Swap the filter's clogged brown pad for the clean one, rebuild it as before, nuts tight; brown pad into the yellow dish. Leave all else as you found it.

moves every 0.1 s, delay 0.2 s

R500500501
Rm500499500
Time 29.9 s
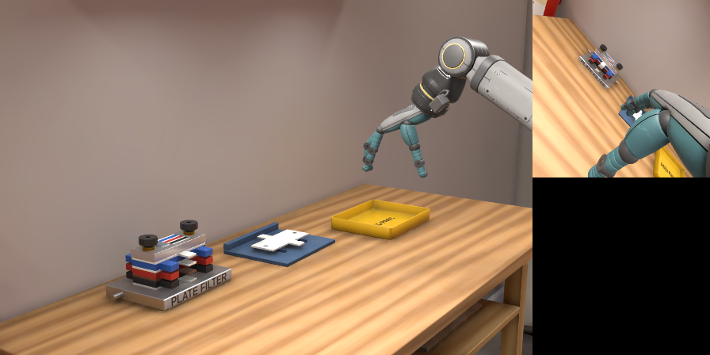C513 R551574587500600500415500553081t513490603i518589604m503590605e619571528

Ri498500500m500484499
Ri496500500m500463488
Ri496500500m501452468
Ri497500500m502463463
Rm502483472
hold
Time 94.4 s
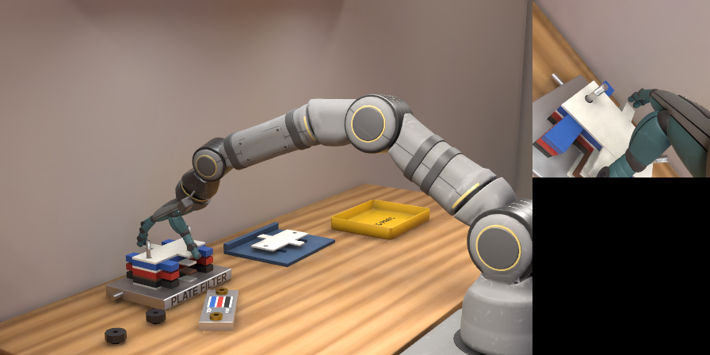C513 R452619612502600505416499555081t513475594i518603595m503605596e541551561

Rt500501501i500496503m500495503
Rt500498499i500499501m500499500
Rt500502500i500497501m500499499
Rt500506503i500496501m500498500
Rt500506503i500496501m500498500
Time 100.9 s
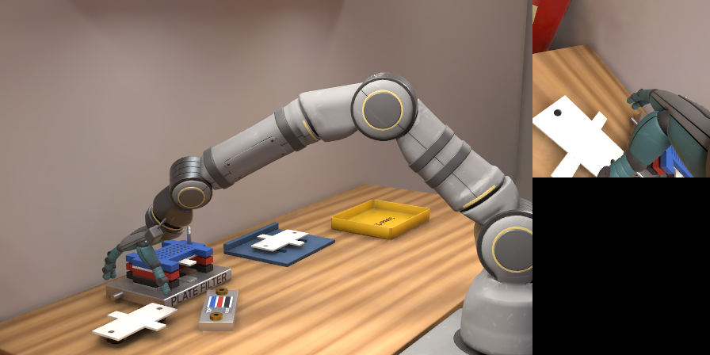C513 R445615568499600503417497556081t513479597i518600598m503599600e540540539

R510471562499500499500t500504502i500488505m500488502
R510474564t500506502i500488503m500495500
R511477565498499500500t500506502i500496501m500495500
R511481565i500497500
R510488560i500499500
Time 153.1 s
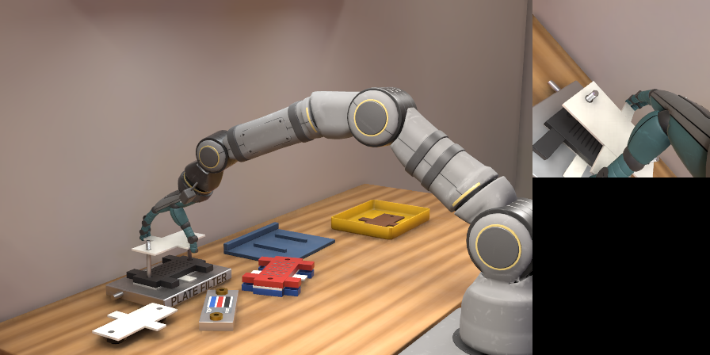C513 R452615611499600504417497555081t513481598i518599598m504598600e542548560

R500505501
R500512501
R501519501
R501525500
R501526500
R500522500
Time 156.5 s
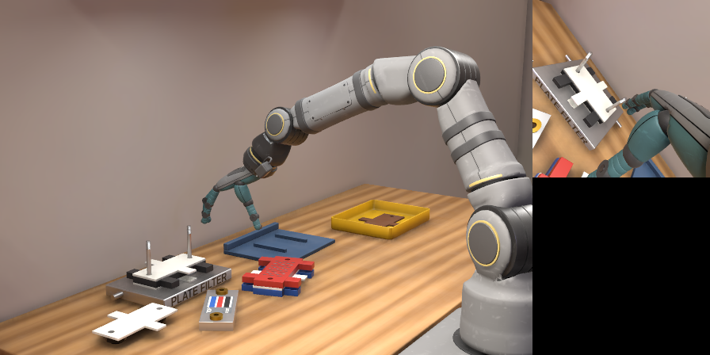C513 R486608617499600502408498539081t513485601i518587605m504588605e570533563

R534537506499495499500t500510502
R520532504t500503501i500497501
R509522502t500499500i500500501
Rt500501500
Rt500504501i500501500
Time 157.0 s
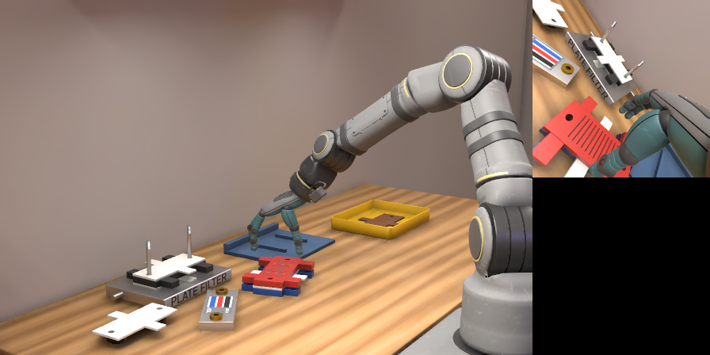C513 R502621620500600500405500531075t513494604i518580605m504582605e578536568

hold
Rt500503500
hold
R500501500500499500500i500499500m500497500
R500504501t500502500m500499500
R500508501t500514501i500492501m500495500
R500512501t500503500i500498500m500498500
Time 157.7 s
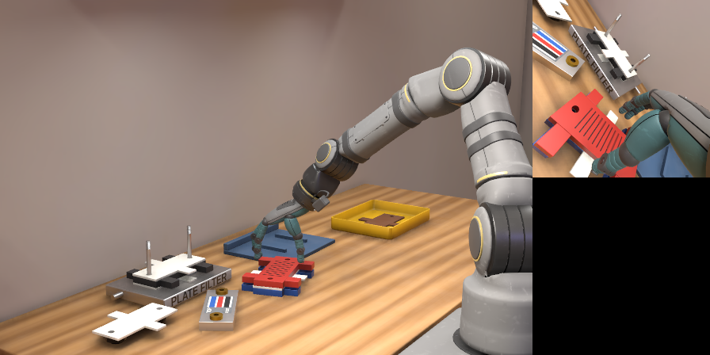C513 R503623619500600500405500530071t513497604i518581606m504580605e578536569

R500516500t500512501i500494501m500495500
R500516500t500496499i500502499m499500500
R500513500
Rt500493499
Rt500497500m500501500
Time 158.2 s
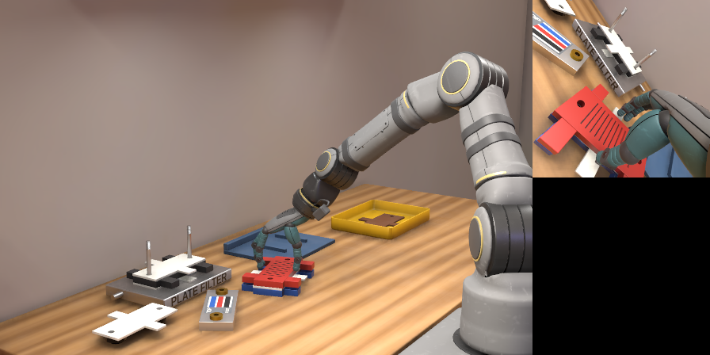C513 R503629620500600500405500530058t513505605i518576606m504577605e578539572

R500501500
Rt500504500i500497500m500497500
Ri500495500m500495500
Rt500504500i500495500
Rt500504500i500495500m500495500
Rt500505500i500495500m500495500
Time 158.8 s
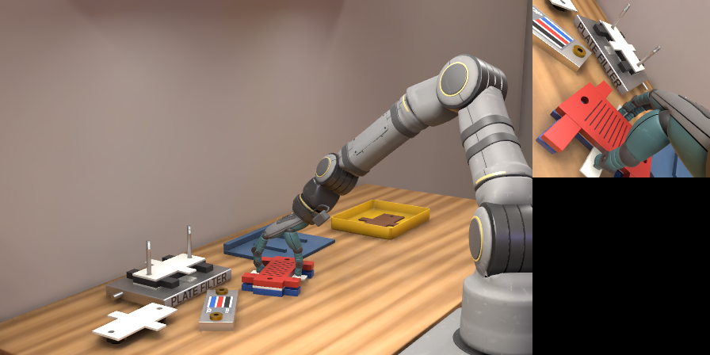C513 R503630620500600500405500530059t513504605i518575605m503576605e578539572

Ri500495500m500495500
Rt500499500i500501500m500495500
Rt500501500i500499500m501500500
Rt500514499i500491499m500497499
Rt501529496i499483498m500493499
Rt502536492i499478496m500489498
Rt503535492
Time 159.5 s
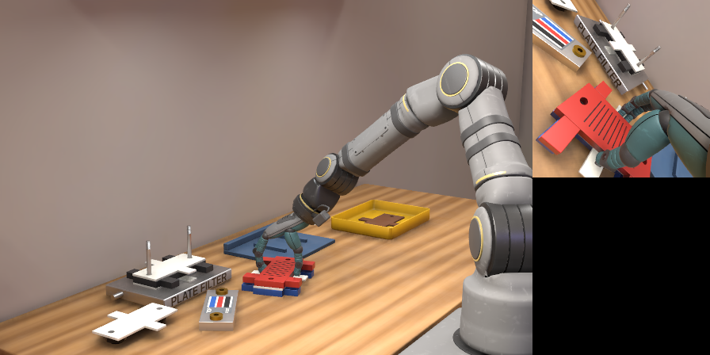C513 R503630620500600500405500530052t513507604i518571605m503572605e578539572

Rt503535491i500476496m500487498
hold
hold
hold
hold
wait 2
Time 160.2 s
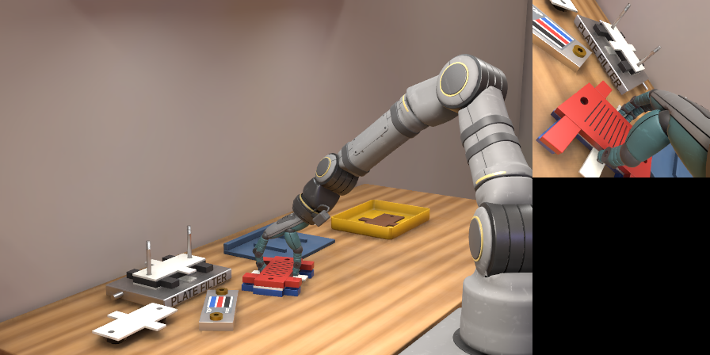C513 R503630619500600500405500530050t512508605i518570605m503571605e578539572

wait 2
R499495500
R498487500
R492474499500501500500
R484464498500502500500
R472459496500504500500
R461459494500506500500
R450462492500508500500
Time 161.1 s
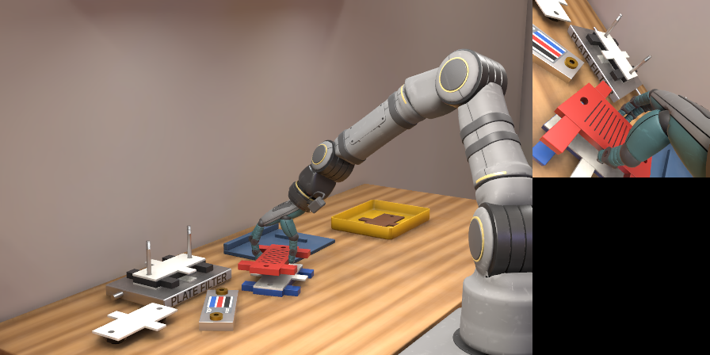C513 R499621619500600500405500532050t512508605i518570605m503571605e575535568

R441464490500510500500
R436468489500510500500t504535491
R434471489500511500500
R433476489500511501500
R434480489501511501500
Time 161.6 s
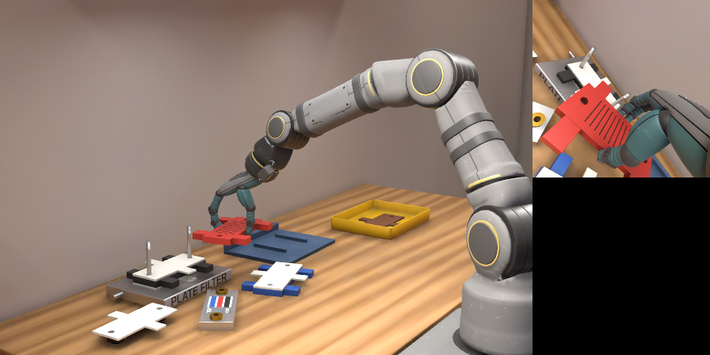C513 R476607616500600500410501543050t513508605i518570605m503571605e560536562

R442489490501509501500
R453498492501508500500
R469507495
R482512497
R493510499500501501500
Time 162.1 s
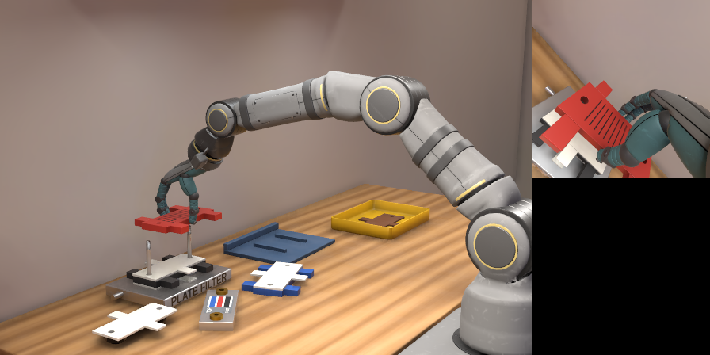C513 R454603612500600500416500554050t514508605i518570605m503571605e544546560

hold
hold
hold
hold
hold
hold
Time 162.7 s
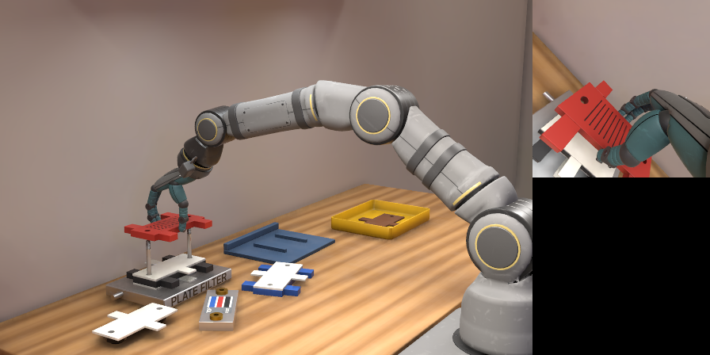C513 R452605612500600500417500555050t514508605i518570605m503571605e542548560

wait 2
R501500501
R501502501
R501505501
R501507501
R501507501
R501507500
R500507500
R500507500
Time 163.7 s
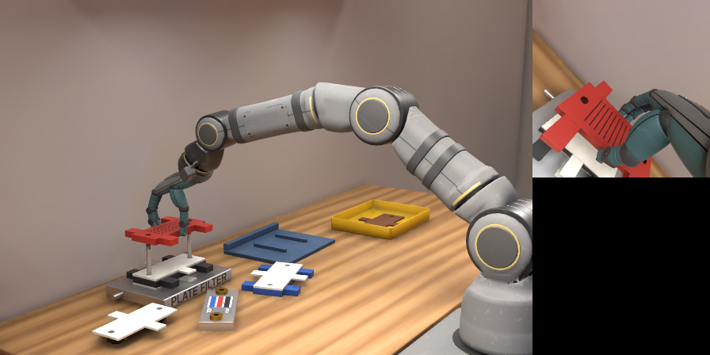C513 R452608612500600500417500555050t514508605i518570605m503571605e542548560

R500507500
R500507500
R501507500
R501506500
hold
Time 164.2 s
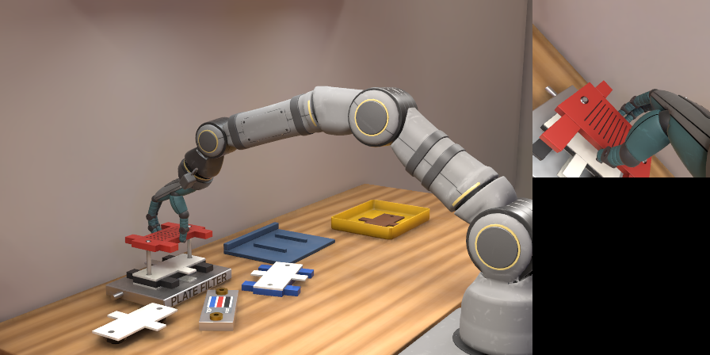C513 R452611612500600500417500555050t514508605i518570605m503571605e542549560

hold
hold
R500500501
R500505501
R500512501499500500500
R500521500t502535491m501487498
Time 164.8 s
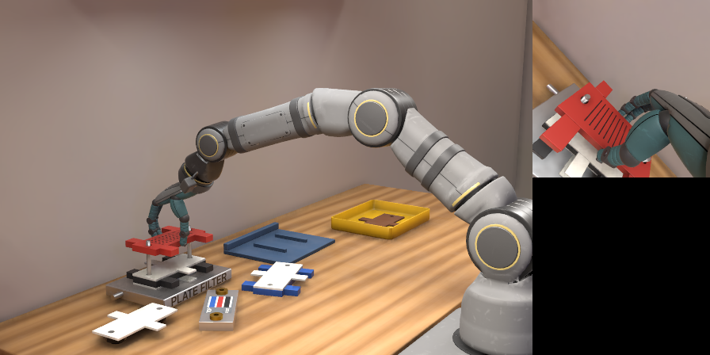C513 R452612612500600500417500555050t514508605i518570605m503571605e542549560

R500527500
R500525500
R501520500
hold
R501505500
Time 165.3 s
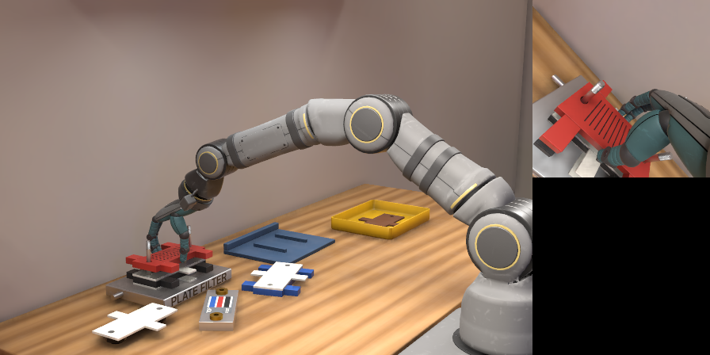C513 R452621612500600499417500555050t513508605i519570605m504571605e540552562

hold
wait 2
Rt501527494i498482497m500490498
Rt500509500i499494500m500497500
Rt500499500i500501500m500501500
Rt500499500
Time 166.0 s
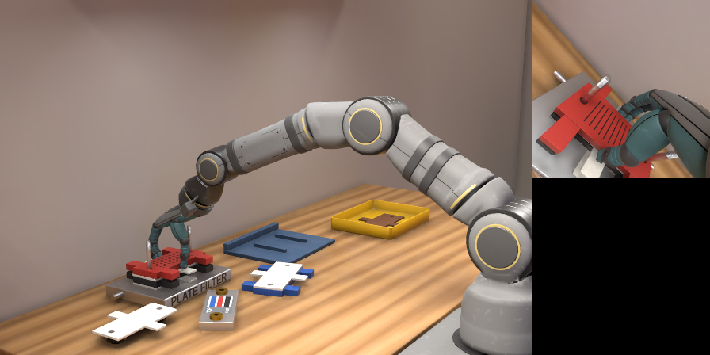C513 R452623612500600499417500555050t513508605i518570605m504571605e540552562

Rt500499500i501502500m500502500
Rt500499500i501502500m500503500
Rt500495499i500506500m500506500
Rt500495500i500506500m500507500
Rt500497500i499503500m500504500
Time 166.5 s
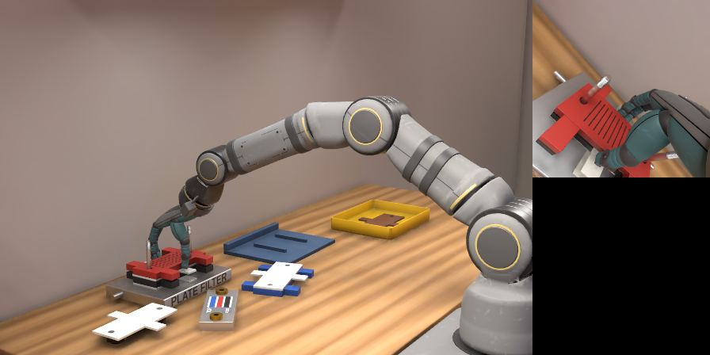C513 R452623612500600499417500555058t513504605i519574605m504575605e540552562

Ri499499500m500501500
R500499501t500497500i499503500m500503500
R500494501t500492500i500509500m500508500
R501486501t500487498i500514498m500514498
R504473501500499500500t500484494i500515494m500517494
R510462501501498500500t500483491i500516491m500518491
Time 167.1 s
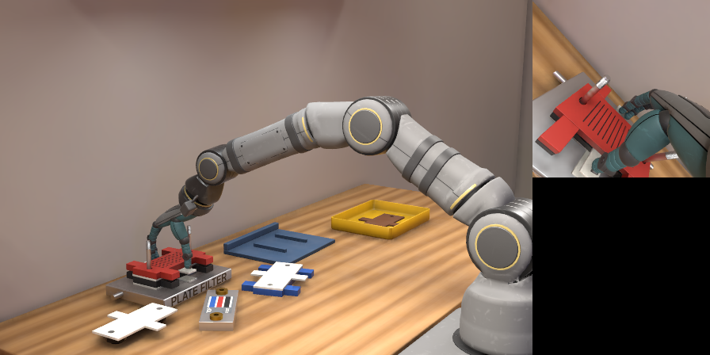C513 R452622612500600499417500555080t513493604i518587605m504586605e540552562

R520458503501497500500t498484491i500514490m500514491
R531460504501495500500i500512491
R545469507501493500500t500495496i500506494
R556479509502491500500
R565491510502490499500
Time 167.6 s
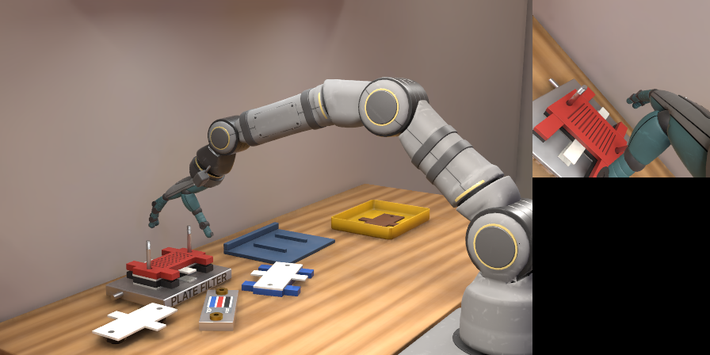C513 R461607613499600501414499551081t512474594i518604594m504605595e549542561

R569501510502489499500
R569511510502489499500
R566520510502489499500
R559530509501491499500
R549537508501492499500
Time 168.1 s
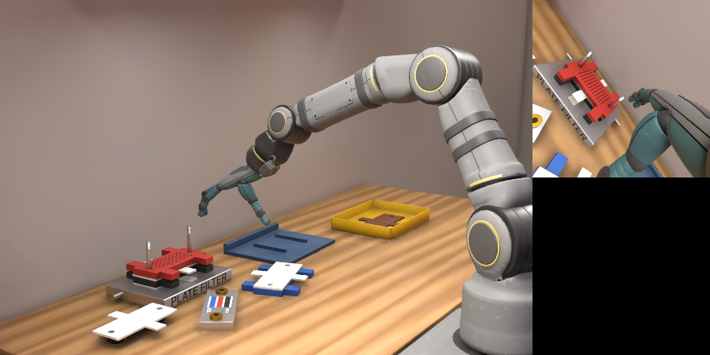C513 R487607617499600504407498538081t513473593i518605594m504606595e568532561

R536543506501494500500
R525545504
R514539502500498500500
R507529501
R502517500
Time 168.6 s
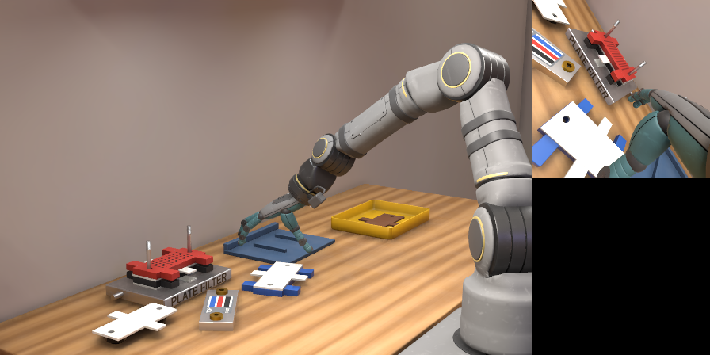C513 R502623619499600505405498530081t513473593i518605594m504606595e577535567

hold
hold
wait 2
R500503500
R500507500
R501512500
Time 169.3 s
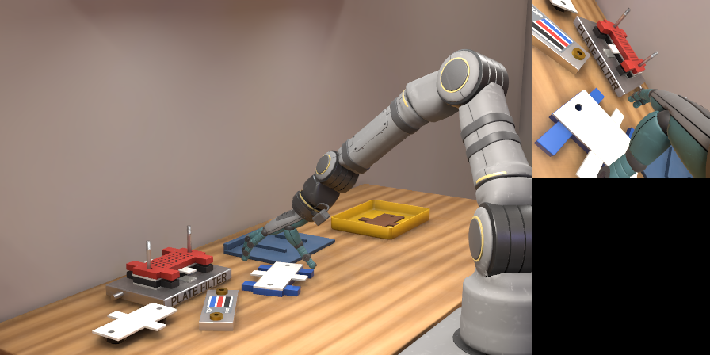C513 R503628619500600505405498530081t513473593i518605594m504606595e577537570

R501516501
R501515501
R500512500
R500507500
hold
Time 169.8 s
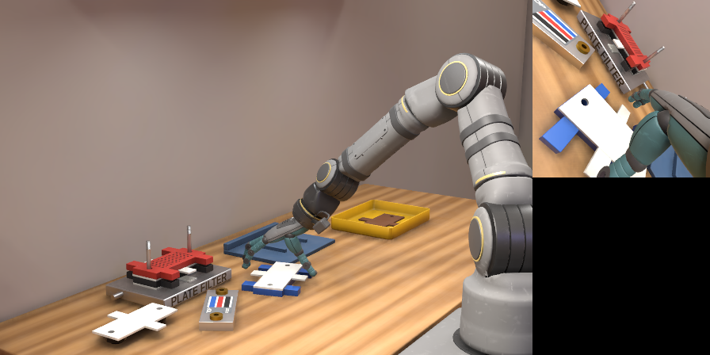C513 R503633619500600505405498530081t513473593i518605594m504606595e577539573

hold
Rt500502502i500498502m500498502
Rt500505503i500496503m500496503
Ri500495504m500495504
Ri500494504m500495504
Rt500502501i500495503m500495503
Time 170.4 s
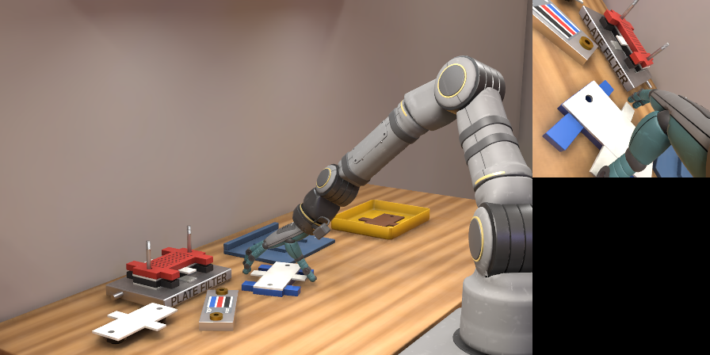C513 R503634619500600505405498530081t513476595i518603596m504603597e577539573

Rt500501501i500496503m500496503
Rt500498499i500499501m500499500
Rt500501501i500497501
Rt500506503i500495502m500498500
hold
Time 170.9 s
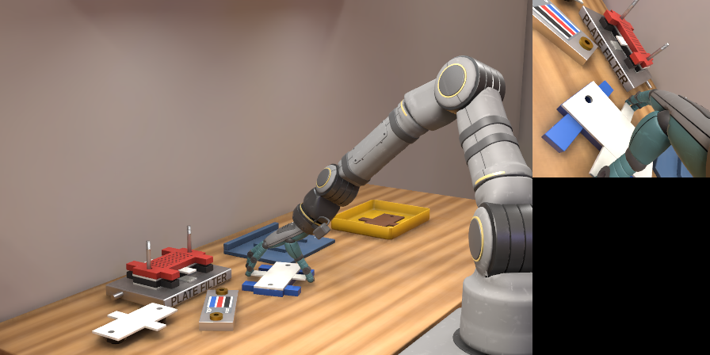C513 R503634619499600505405498530081t513477596i518599599m504598600e577539573

Rt500509504i500493503m500495502
hold
Ri500492503m500495502
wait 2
R500495500
R499488500t500506502i500494503
R498477500t500505502
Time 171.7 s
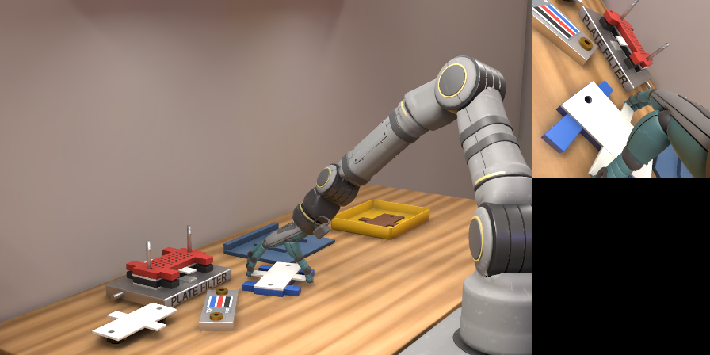C513 R503634619499600505405498530081t513480598i518597599m504597601e577539573

R494468500500501500500
R486460498500502500500t499504501
R476456496500504500500
R463455494499506500500t498504501
R453457493499507500500t498503501
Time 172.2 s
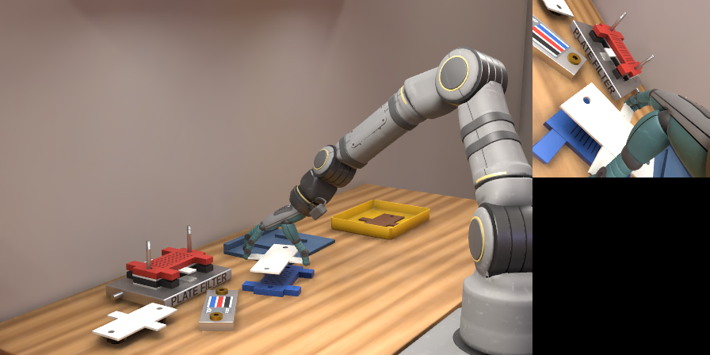C513 R499622619500600505405498532081t514481598i518598600m504598601e575534566

R444461492499509501500
R439464491499509501500
R436468490499510501500
R435472490499510501500
R436479490500510501500
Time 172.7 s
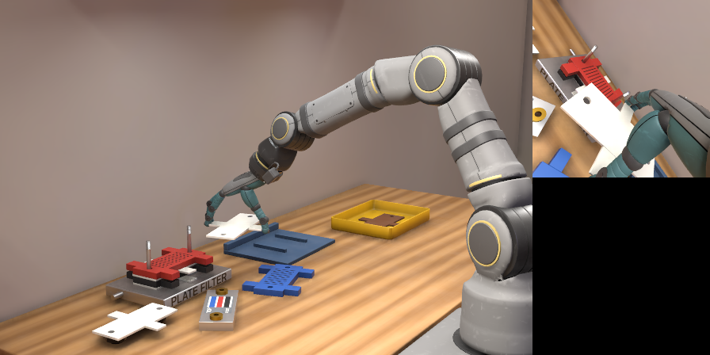C513 R478606615500600503409498542081t513481598i518598600m504598601e561534560

R439488490500510501500
R449500492500508501500
R462510494500506501500
R477517497500504501500
R489518498
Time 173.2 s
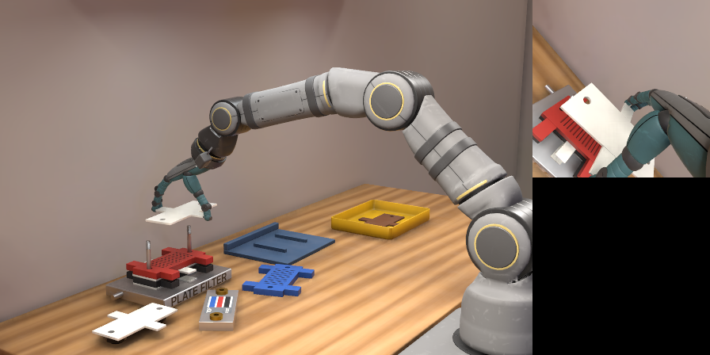C513 R455602612500600503415498553081t513481598i518598600m504598601e545544558

R496513500
hold
hold
hold
hold
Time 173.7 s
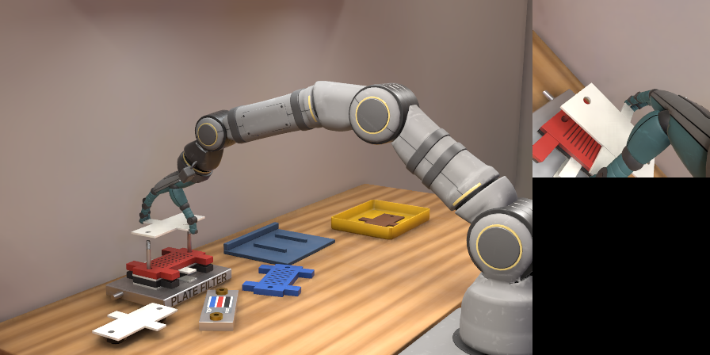C513 R452607612499600503417498555081t513481598i518598600m504598601e542547558

R501503500499500501500
R501507500499500502500t499502501m500494502
R501511500499500503500
R500512500499500502500
R500512501
R500511501
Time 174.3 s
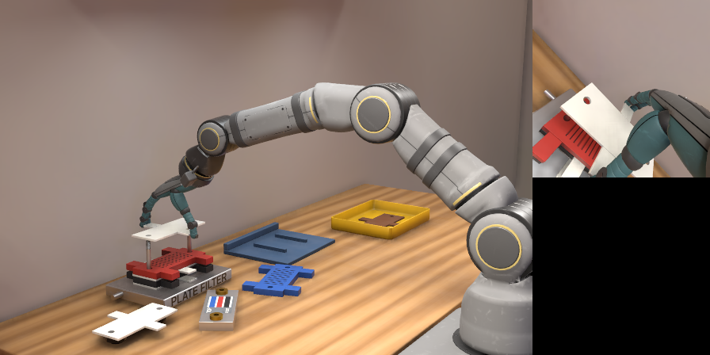C513 R452610611497600502417496555081t513480598i518598600m504597601e542547559

hold
hold
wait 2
R501501500501500500500
R501502500502500499500
R501505500
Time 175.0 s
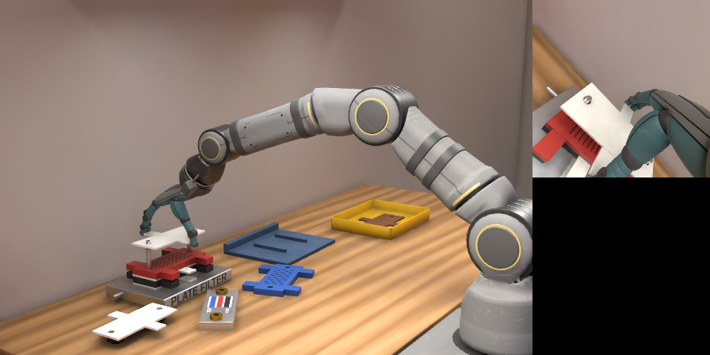C513 R452612612497600501417496555081t513480598i518598600m504597601e542548559

R500507500
R500507500i499495502
hold
hold
hold
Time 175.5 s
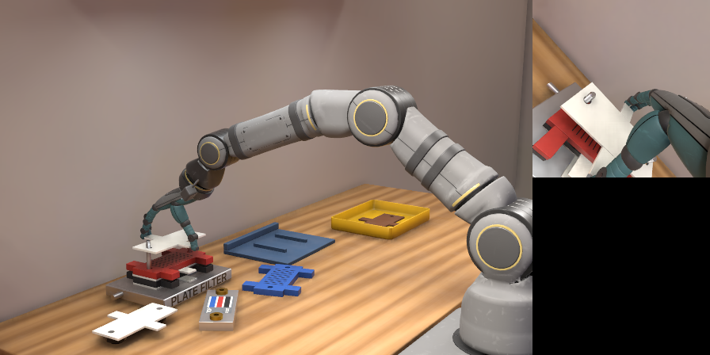C513 R452615611498600503417496555081t513480598i518598600m504597601e541548559

hold
R500502500
R500506500
R500514500
R500520500
R501520500
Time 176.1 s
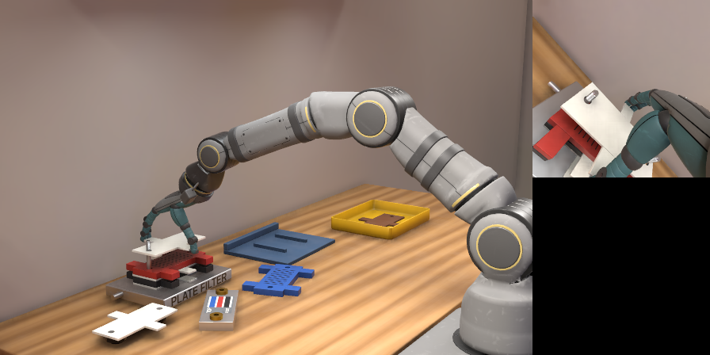C513 R452617611497600503417496555081t513480598i517598600m504597601e541549559

R501515500
R501509500
hold
hold
hold
